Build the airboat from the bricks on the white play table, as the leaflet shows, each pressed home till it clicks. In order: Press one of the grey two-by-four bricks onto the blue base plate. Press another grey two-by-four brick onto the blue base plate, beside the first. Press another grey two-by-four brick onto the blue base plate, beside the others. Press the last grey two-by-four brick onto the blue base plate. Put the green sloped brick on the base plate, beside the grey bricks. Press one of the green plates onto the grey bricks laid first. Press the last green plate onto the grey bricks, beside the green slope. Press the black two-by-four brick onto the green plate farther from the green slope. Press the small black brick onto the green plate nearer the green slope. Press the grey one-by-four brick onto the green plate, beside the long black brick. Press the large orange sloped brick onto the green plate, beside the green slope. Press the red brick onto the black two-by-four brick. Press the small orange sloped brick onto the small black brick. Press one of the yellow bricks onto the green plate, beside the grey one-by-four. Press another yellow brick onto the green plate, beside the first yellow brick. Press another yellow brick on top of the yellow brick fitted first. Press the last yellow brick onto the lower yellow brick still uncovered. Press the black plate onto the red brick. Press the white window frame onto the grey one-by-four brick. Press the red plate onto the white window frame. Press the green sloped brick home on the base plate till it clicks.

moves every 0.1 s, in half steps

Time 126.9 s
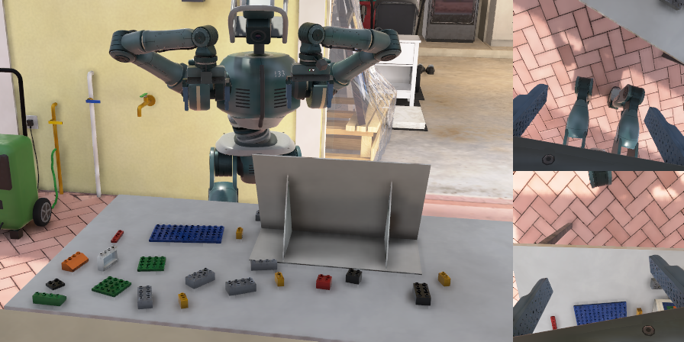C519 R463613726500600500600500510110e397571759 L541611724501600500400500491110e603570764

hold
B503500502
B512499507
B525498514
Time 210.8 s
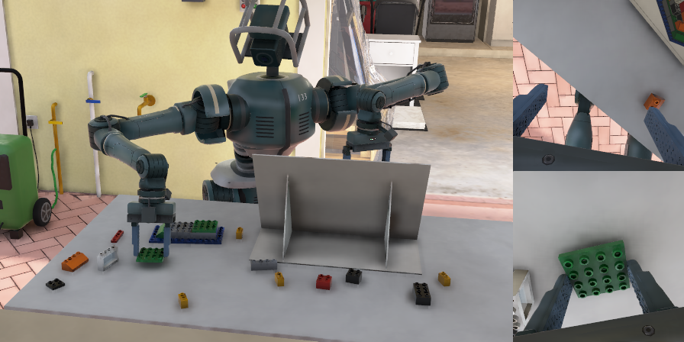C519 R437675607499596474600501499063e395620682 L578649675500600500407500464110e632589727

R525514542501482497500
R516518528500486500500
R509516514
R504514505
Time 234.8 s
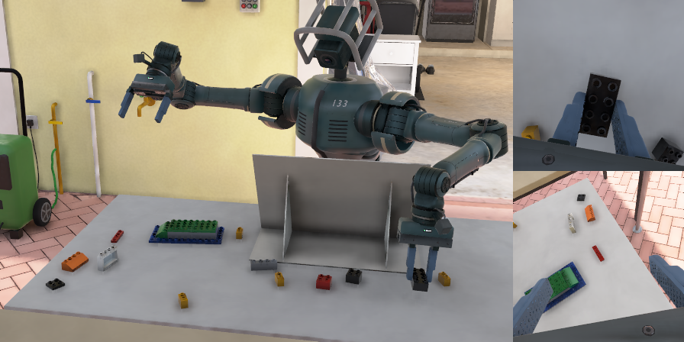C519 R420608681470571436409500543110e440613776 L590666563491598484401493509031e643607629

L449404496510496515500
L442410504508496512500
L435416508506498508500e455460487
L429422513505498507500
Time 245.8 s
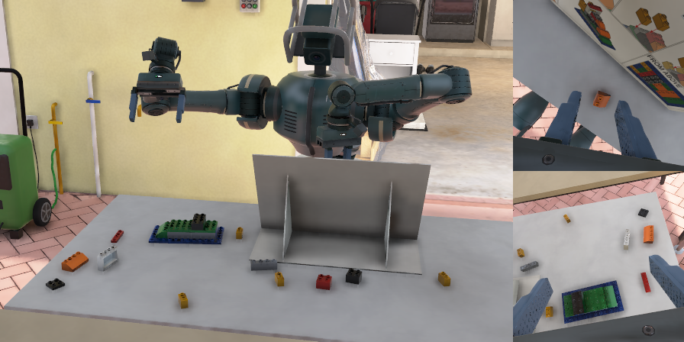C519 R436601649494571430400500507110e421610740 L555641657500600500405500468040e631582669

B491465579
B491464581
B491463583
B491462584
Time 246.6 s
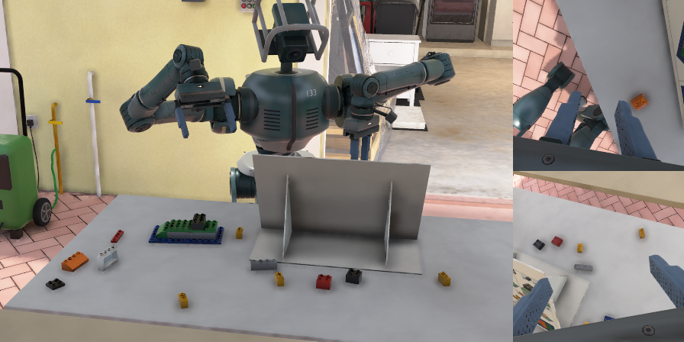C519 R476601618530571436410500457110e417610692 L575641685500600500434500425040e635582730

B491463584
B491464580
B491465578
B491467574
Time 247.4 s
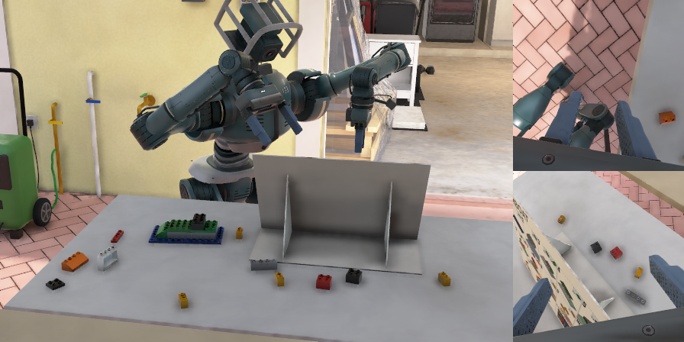C519 R518601611555571456438500422110e433610652 L579641714500600500473500404040e613582781

B493477553
B494479547
B495482540
B495485534
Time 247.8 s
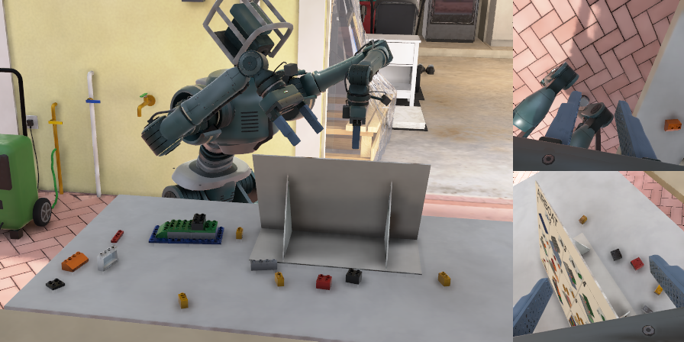C519 R532601612561571464450500414110e442610641 L578641723500600500487500401040e602582794

B496488528
B497491520
B498494513
B499497507
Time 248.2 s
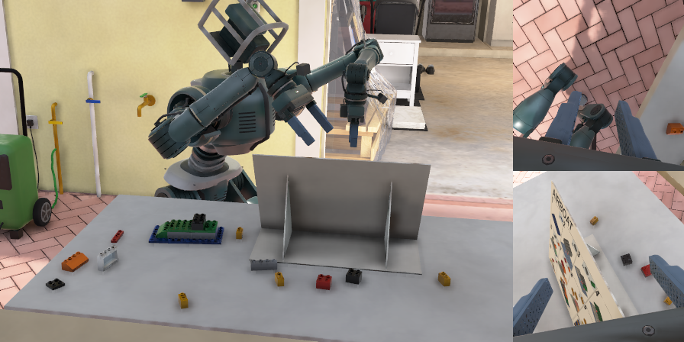C519 R538601614563571468455500411110e447610636 L576641727500600500493500400040e596582800

hold
hold
hold
hold
E489500
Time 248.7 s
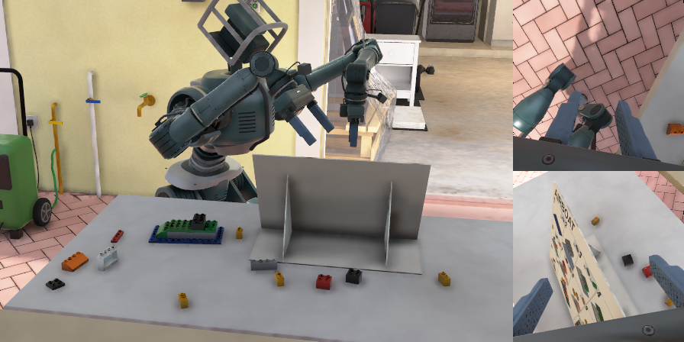C519 R539601614563571469456500410110e447610636 L576641728500600500494500400040e596582800

E465500
E431500
E398500
E375500
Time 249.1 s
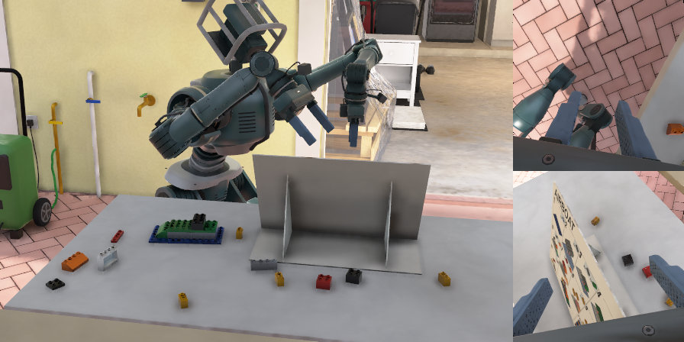C519 R539601614563571469456500410110e447610636 L576641728500600500494500400040e596582800

E363500
E368500
E387500
E418500
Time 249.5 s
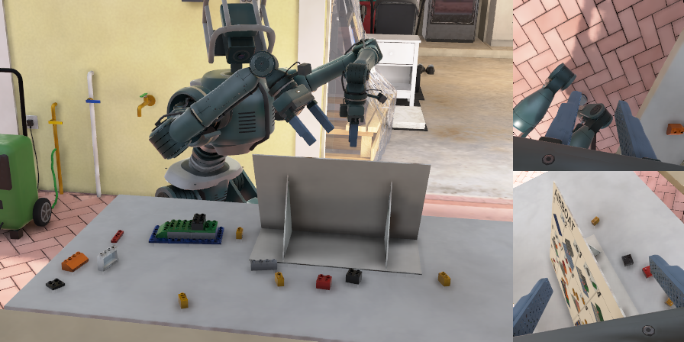C519 R539601614563571469456500410110e447610636 L576641728500600500494500400040e596582800

hold
hold
hold
hold
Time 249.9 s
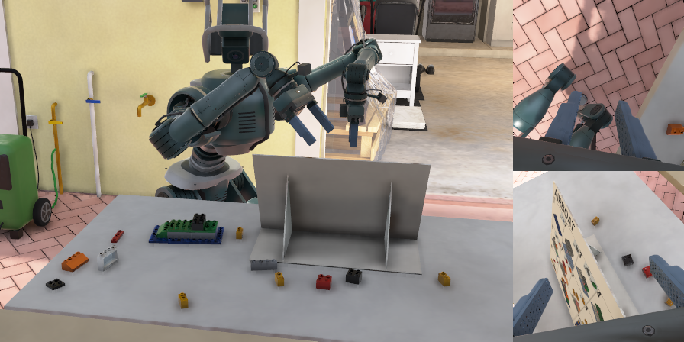C519 R539601614563571469456500410110e447610636 L576641728500600500494500400040e596582800

hold
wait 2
R506504472502498498500
R509512442504494496500
R513524418504492494500
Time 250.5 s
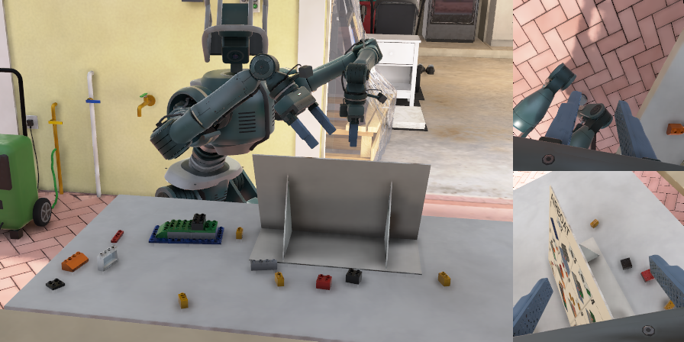C519 R540601610564571470457501410110e448611636 L576641728500600500494500400040e596582800

R515534410504490494460
R517550412504488492460
R517568424502488492460
R515588442500490494460
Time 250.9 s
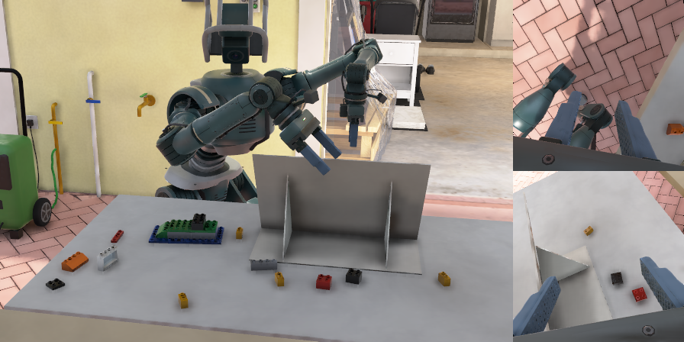C519 R543612590570568479466506406087e452615636 L576641728500600500494500400040e596582800

R518600466500488494500
R524606484498488496500
R528608492496488496500
R532606496496488496500
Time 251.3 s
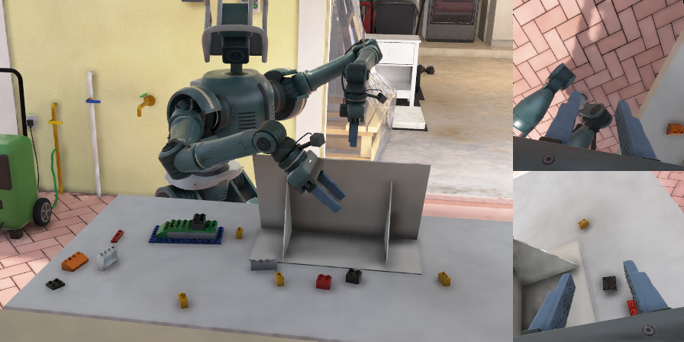C519 R549634585574565484475506403056e452625636 L576641728500600500494500400040e596582800

R534606498496486496500
R536604500494486496500
R534600500494488496500
R528590502494492498500
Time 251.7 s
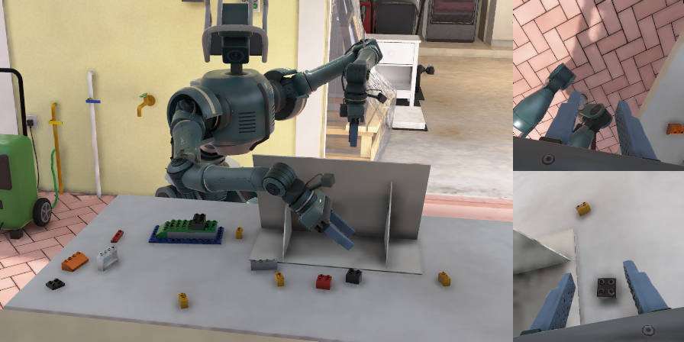C519 R556656584577563490484503401056e457634638 L576641728500600500494500400040e596582800

R522576504496494498500
R514554504496496498500
R510534502498496498500
R506516502498498500500
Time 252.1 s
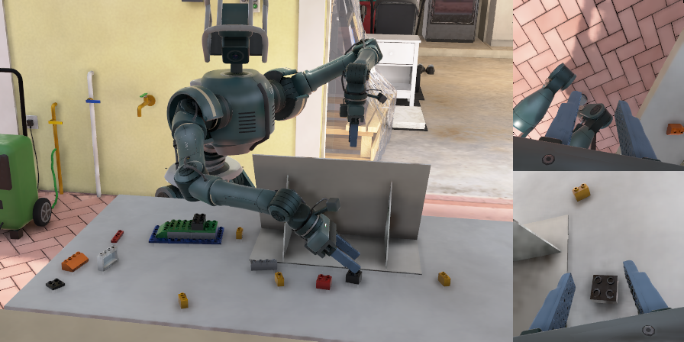C519 R560669585578561491488500401056e461640640 L576641728500600500494500400040e596582800

hold
hold
hold
R498520498
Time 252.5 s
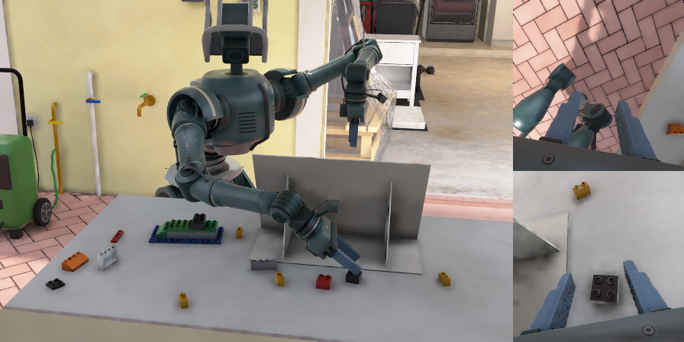C519 R560669585578562491488500401056e461640640 L576641728500600500494500400040e596582800

R498538496
R498540496
R500524498
R500510500
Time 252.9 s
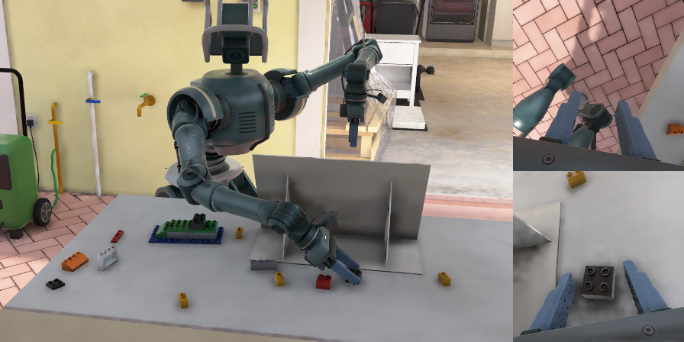C519 R560676584578562491488500401056e462642641 L576641728500600500494500400040e596582800

R500504500
hold
R500500500500500500460
R500500500500500500460
R500500500500500500460
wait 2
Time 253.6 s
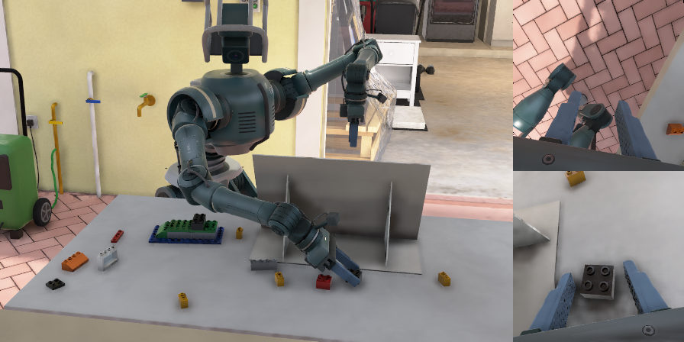C519 R560677584578562491488500401056e462643641 L576641728500600500494500400040e596582800

hold
R500500500500500500460
R500500500500500500460
hold
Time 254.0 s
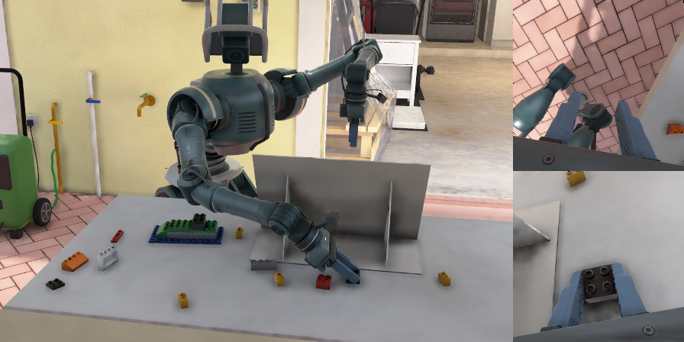C519 R560677584578562491488500401032e462643641 L576641728500600500494500400040e596582800

hold
R500496500
R500474500
R498448500
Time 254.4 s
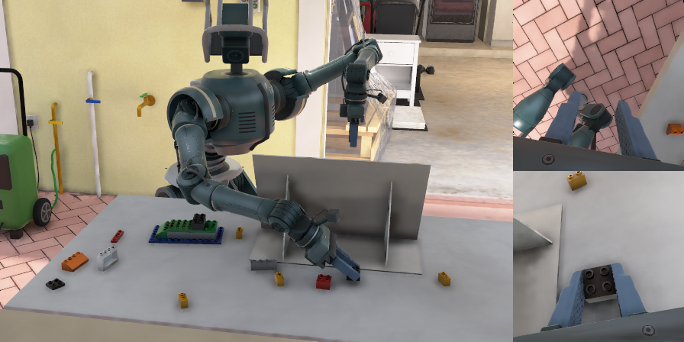C519 R560673584578562491488500401031e462642641 L576641728500600500494500400040e596582800

R482426506500494500500
R460420512500490500500
R432436521502486500500
R412458529502484500500
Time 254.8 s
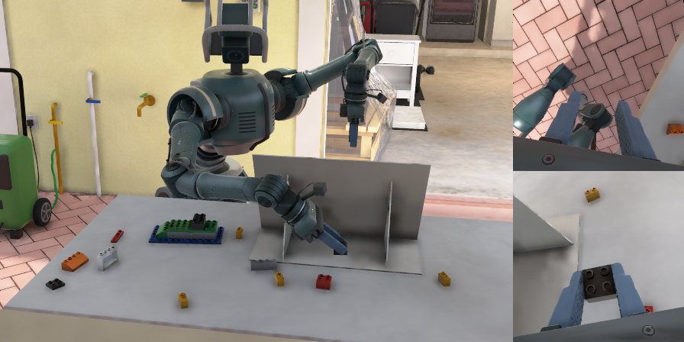C519 R549659588578562497496500400031e453637638 L576641728500600500494500400040e596582800

R398482531500484498500
R396494533500486498500
R394500533502484500500
R396500533502484500500
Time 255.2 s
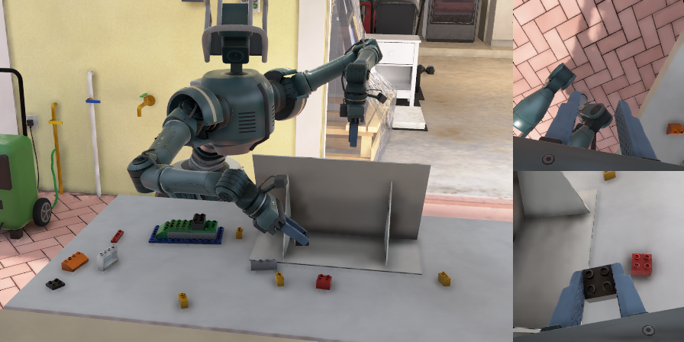C519 R527657595579562505506500400031e431635641 L576641728500600500494500400040e596582800

R394500533500484500500
R394500533500484500500
R392500533502484500500
R392500533502484500500
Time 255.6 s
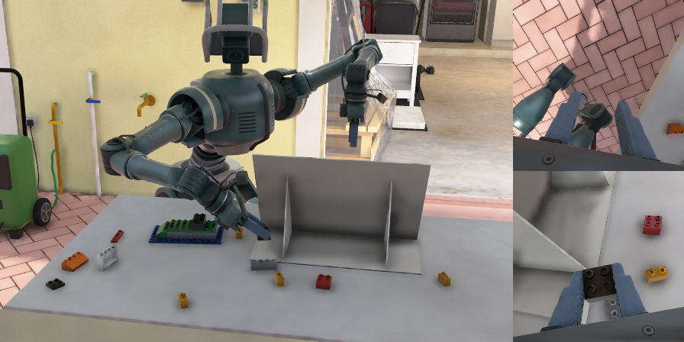C519 R504657602578562513517500401031e412626647 L576641728500600500494500400040e596582800

R392500533500484500500
R394500533500484500500
R392500533500486500500e458422540
R394500533500486500500e466436540
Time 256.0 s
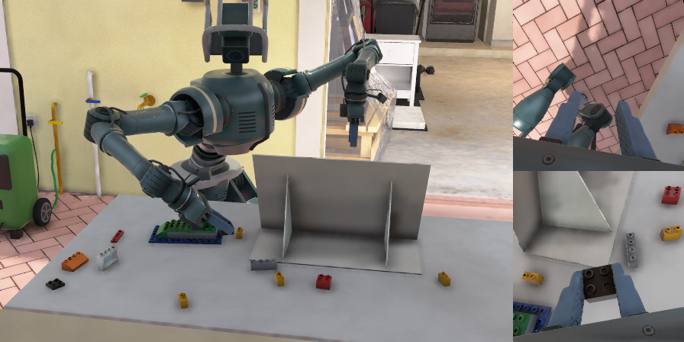C519 R482657609576562521527500404031e400607656 L576641728500600500494500400040e596581800

R392502533500484498500
R394512533502484500500
R404528529500486500500
R422546523500488500500
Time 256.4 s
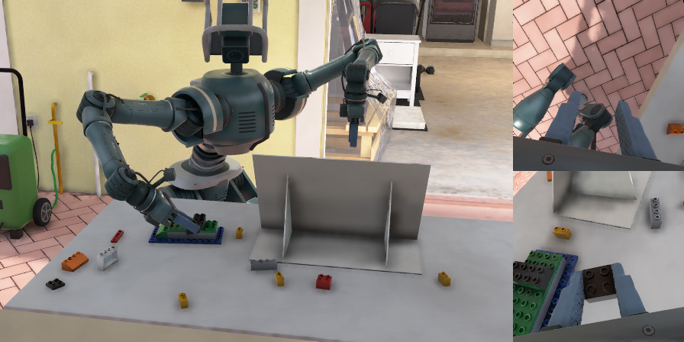C519 R461661616574561529537500407031e395598663 L576641728500600500494500400040e596581800

R454564512500492500500
R484574504
R500562502
R500544500500500502500
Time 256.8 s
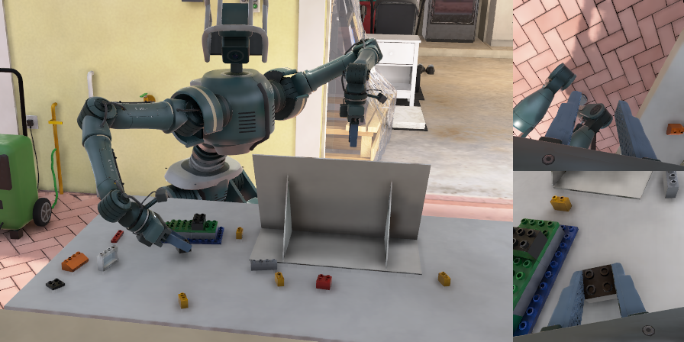C519 R458674617573561531539500408031e396602661 L576641728500600500494500400040e596581800

R498526500
R500516500
R500508500
R500506500
